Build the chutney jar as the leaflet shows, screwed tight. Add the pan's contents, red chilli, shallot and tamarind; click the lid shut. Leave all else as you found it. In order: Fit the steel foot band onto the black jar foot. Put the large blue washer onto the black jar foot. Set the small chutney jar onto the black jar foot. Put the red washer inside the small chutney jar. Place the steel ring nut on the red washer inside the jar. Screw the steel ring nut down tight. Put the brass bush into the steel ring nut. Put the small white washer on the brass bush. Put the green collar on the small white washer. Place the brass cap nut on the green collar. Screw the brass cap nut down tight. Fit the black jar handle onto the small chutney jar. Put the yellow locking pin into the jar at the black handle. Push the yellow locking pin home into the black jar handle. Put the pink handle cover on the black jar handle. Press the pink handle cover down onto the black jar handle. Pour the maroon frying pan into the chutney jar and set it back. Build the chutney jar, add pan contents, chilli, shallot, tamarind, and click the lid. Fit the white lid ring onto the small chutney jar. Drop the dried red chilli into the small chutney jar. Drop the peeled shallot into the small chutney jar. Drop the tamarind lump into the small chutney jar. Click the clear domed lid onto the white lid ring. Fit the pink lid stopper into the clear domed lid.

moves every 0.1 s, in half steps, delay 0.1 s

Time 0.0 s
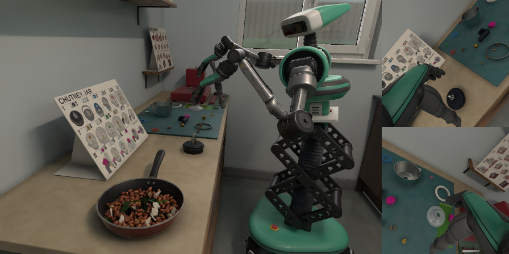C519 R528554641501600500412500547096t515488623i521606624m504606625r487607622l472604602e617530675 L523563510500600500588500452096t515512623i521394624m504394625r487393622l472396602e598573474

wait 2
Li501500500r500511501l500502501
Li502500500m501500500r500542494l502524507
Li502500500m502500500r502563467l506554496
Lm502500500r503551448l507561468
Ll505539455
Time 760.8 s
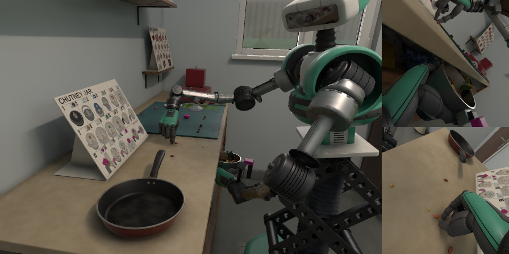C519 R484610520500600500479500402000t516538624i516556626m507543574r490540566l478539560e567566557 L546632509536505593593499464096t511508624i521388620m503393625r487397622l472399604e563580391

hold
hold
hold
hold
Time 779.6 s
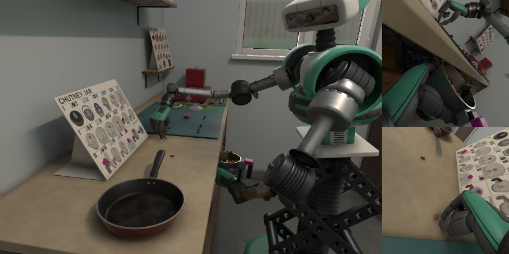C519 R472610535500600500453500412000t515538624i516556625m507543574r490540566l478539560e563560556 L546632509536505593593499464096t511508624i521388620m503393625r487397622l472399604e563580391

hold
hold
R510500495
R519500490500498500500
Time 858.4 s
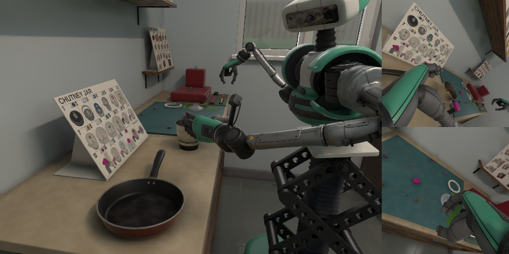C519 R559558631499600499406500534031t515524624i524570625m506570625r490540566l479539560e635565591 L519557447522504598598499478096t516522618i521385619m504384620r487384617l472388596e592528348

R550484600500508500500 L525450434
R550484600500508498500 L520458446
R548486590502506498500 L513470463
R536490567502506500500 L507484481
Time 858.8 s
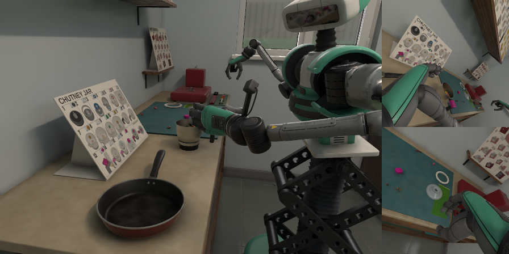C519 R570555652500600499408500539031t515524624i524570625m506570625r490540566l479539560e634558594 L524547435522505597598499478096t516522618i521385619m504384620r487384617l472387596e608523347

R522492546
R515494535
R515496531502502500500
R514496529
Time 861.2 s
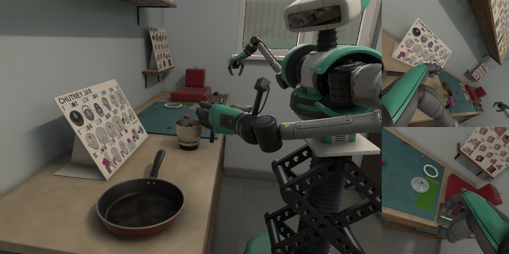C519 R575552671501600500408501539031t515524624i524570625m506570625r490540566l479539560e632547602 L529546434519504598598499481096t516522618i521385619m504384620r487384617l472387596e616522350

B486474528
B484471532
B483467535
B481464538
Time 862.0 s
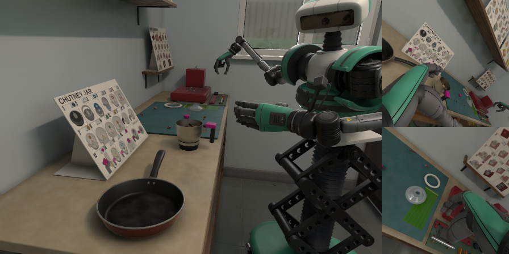C519 R552552683500600500402501519031t515524624i524570625m506570625r490540566l479539560e623547626 L557546441498504600600499502096t516522618i521385619m504384620r487384617l472387596e658522376

B477454549
B476453550
B476453550
L500500500 B476453551
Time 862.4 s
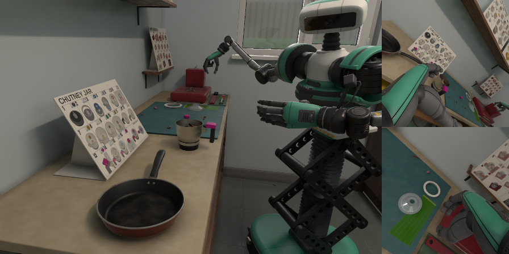C519 R535552688501600500400501504031t515524624i524570625m506570625r490540566l479539560e613547642 L575546449483504599599499517096t516522618i521385619m504384620r487384617l472387596e684522399

B476454550
B476454549
B477455547
B478457546
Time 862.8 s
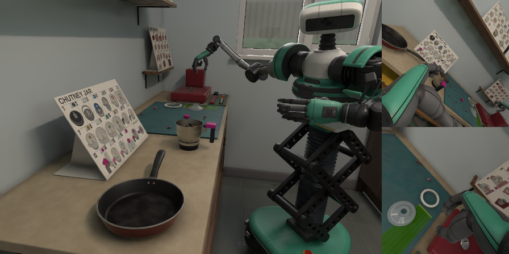C519 R517552690501600500401501490031t515524624i524570625m506570625r490540566l479539560e601547656 L592546460469504595595499531096t516522618i521385619m504384620r487384617l472387596e707522427

B479460543
B480462541
B481465538
B483468535
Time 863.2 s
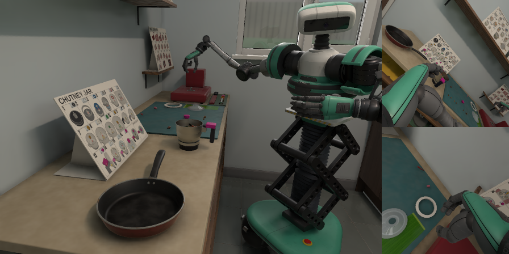C519 R501552690501600500403501477031t515524624i524570625m506570625r490540566l479539560e589547668 L605546471457504590590499543096t516522618i521385619m504384620r487384617l472387596e723522454

B485471531
B486474527
B488479523
B490483519
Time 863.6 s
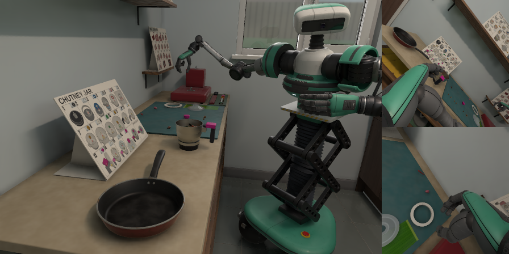C519 R491553690501600500405501469031t515524624i524570625m506570625r490540566l479539560e579547675 L613546480450505586586499551096t516522618i521385619m504384620r487384617l472388596e733522475

R502498496500502502500 B493487514
B495491509
R500500498500500500500 B498495505
R500498498
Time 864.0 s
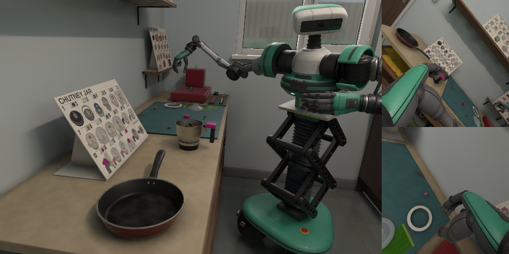C519 R486553689500600500406500466031t515524624i524570625m506570625r490540566l479539560e575548678 L616546484446505584584499554096t516522618i521385619m504384620r487384617l472387596e737522485

hold
hold
hold
hold
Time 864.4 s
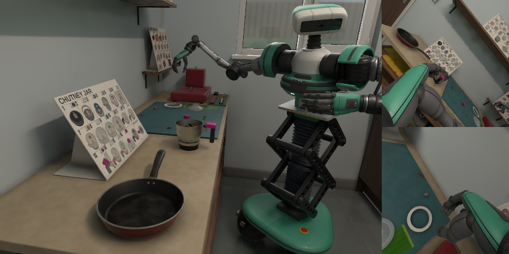C519 R486552688500600500406500465031t515524624i524570625m506570625r490540566l479539560e574548678 L616546484446504584584499554096t516522618i521385619m504384620r487384617l472388596e737522485

hold
hold
hold
hold
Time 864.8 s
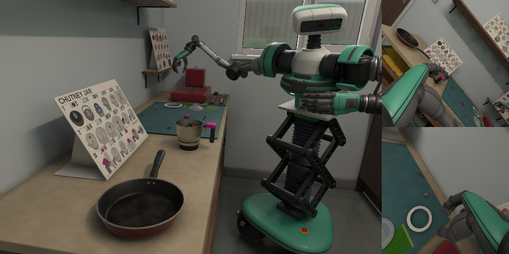C519 R486553688500600500406500466031t515524624i524570625m506570625r490540566l479539560e574548678 L616546484446504584584499554096t516522618i521385619m504384620r487384617l472388596e737522485

L500500500
R500508500e496512494 L500508500e496494496
R498522500e489528491 L500522498e490494495
R498534498e485544487 L498534498e488502495
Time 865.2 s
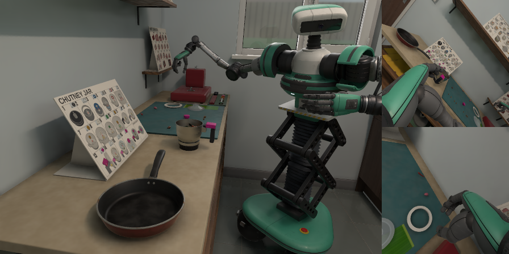C519 R486554688500600500406500465031t515524624i524570625m506570625r490540566l479539560e574549678 L616548484446504584584499554096t516522618i521385619m504384620r487384617l472388596e737521485

R498544498502500498500e485554485 L498544498e486510495
R498552498e487558485 L498552498502500500500e484512495
R500556500e487562485 L500556500e481518493
R500548500e487556487 L500548502e486520499
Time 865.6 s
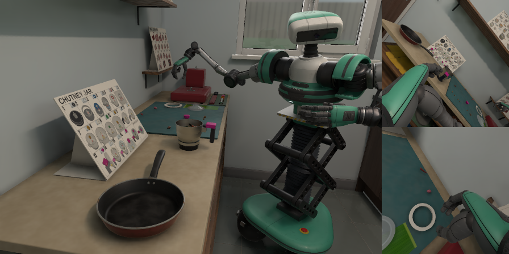C519 R485565688501600501406501465031t515524624i524570625m506570625r490540566l479539560e571560675 L616558484446504584584498554096t516522618i521385619m504384620r487384617l472388596e734523484

R500540500e487552489 L500542500500500500500e488520501
R500542500e487550489 L500540500e486520501
R500540500e487548491 L500538500e486520503
R500540500e487548491 L500540500e486520503
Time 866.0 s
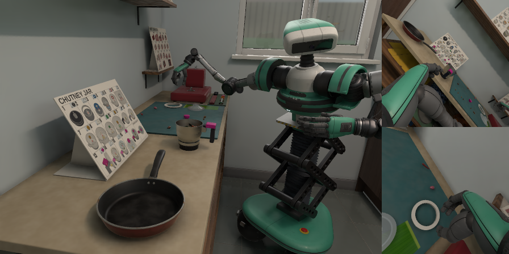C519 R485574688501600501406501465031t515524624i524570625m506570625r490540566l479539560e568572672 L616568484446504584584498554096t516522618i521385619m504384620r487384617l472388596e731527483

R500540500e487550491 L500542500e484520503
R500540500e485550491 L500540500e482518505
R500542500e483552489 L500542500e480518506
R500540500e483550489 L502538500e481518508
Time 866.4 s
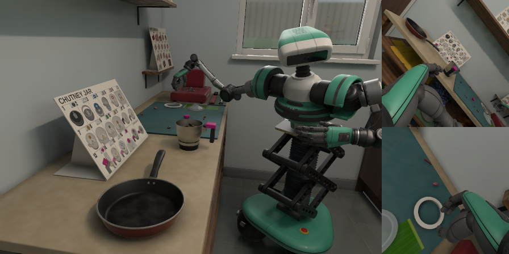C519 R485583688501600501406501466031t515524624i524570625m506570625r490540566l479539560e566583670 L615577484446504584584497554096t516522618i521385619m504384620r487384617l472388596e727532484

R502538500e485548491 L502536500e481516510
R502538502e485548491 L502538500e477516510
R502536502e481550490 L502538502e473514512
R500530502e479546490 L502530502498500502500e472510520
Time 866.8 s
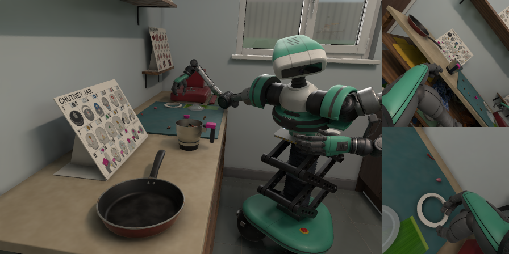C519 R486592688501600501406501466031t515524624i524570625m506570625r490540566l479539560e563594668 L616586484446504584584497554096t516522618i521385619m504384620r487384617l472388596e723535486

R498504502 L496500502500500500500e502502496
hold
hold
hold
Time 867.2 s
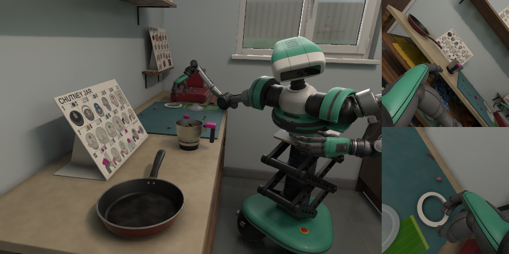C519 R486592688501600501406501466031t515524624i524570625m506570625r490540566l479539560e562595668 L616586484446504584584498554096t515522618i521385619m504384620r487384617l472388596e721536486

R500502502
hold
L500502500
hold
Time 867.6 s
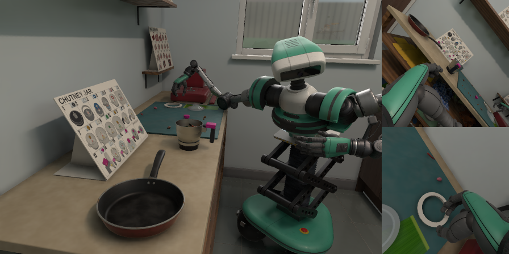C519 R486592688501600501406501466031t515524624i524570625m506570625r490540566l479539560e562595667 L616586484446504584584498554096t515522618i521385619m504384620r487384617l472388596e722535486

hold
L500500500
hold
hold
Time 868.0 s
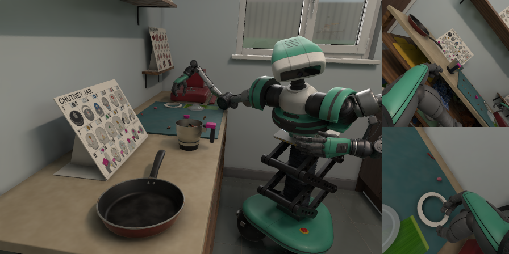C519 R486592688501600501406501466031t515524624i524570625m506570625r490540566l479539560e562595667 L616586484446504584584498554096t515522618i521385619m504384620r487384617l472388596e721536486

hold
hold
hold
hold
